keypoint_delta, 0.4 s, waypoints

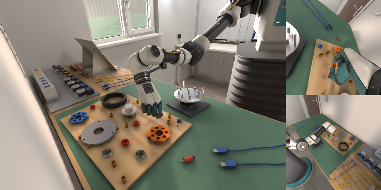R 16 357 473, 0 100 0, 34 0 -94, 5, tips 18 32 107, 18 60 108, 6 43 67, -10 40 59, -22 40 54. Base. Camera 387, -4 48 88, 100 9 0

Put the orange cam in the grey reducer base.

R500471500506499496495499503t500502498i501496498m500500499r500501499l500500500 B500500500
